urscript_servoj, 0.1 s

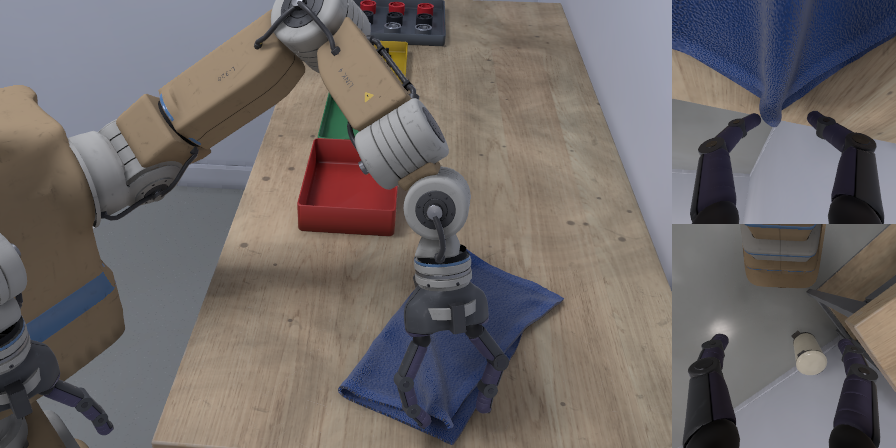R joints 129 -12 -87 90 -84 34 105, 283 22 967, 0 0 -100, 0 100 0, 126, tips 0 -74 146, 0 74 147. L joints -28 137 17 97 -37 27 26, 484 413 940, 34 -15 -93, 40 92 0, 54, tips 0 36 146, 0 -35 147. Torso joints 390. Camera 851 -51 1603, -63 51 -58, 63 78 0
servoj([2.2434, -0.2177, -1.5234, 1.5732, -1.4664, 0.5962, 1.8371]) # right
rq_move(0) # right
set_thumb([0.000, -0.074, 0.146]) # right
set_index([0.000, 0.074, 0.147]) # right
servoj([-0.4800, 2.3834, 0.3038, 1.7015, -0.6486, 0.4755, 0.4553]) # left
rq_move(145) # left
set_thumb([0.000, 0.036, 0.146]) # left
set_index([0.000, -0.035, 0.147]) # left
set_torso([0.390])

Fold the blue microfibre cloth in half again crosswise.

servoj([2.2406, -0.2179, -1.5244, 1.5749, -1.4650, 0.5936, 1.8391]) # right
servoj([-0.4255, 2.3732, 0.3403, 1.6807, -0.7540, 0.5053, 0.4873]) # left
rq_move(146) # left
set_index([0.000, -0.036, 0.147]) # left
set_torso([0.391])
